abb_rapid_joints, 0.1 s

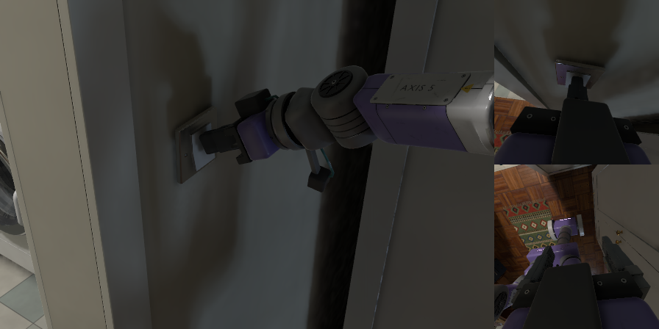R joints -17 4 -2 78 -20 102 11, 364 -223 1431, 0 0 -100, 0 -100 0, 94. L joints -41 58 -29 66 -55 20 70, 719 -49 1258, 86 0 -51, 0 -100 0, 0. Torso joints 374. Camera 301 516 1682, 45 -70 -55, -83 -55 2
T_ROB_R: MoveAbsJ [-17.3,4.1,-2.4,78.2,-19.7,102.3,11.4], vmax, fine, tool0;
T_ROB_R: g_MoveTo 94.0;
T_ROB_L: MoveAbsJ [-41.4,58.0,-29.1,66.2,-54.6,19.7,70.0], vmax, fine, tool0;
T_ROB_L: g_MoveTo 0.0;
Set_torso [374.2];

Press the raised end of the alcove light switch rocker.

T_ROB_R: MoveAbsJ [-17.3,3.6,-2.3,78.6,-19.7,102.3,11.5], vmax, fine, tool0;
T_ROB_L: MoveAbsJ [-47.5,56.4,-36.1,73.8,-56.9,15.7,77.1], vmax, fine, tool0;
T_ROB_L: g_MoveTo 40.0;
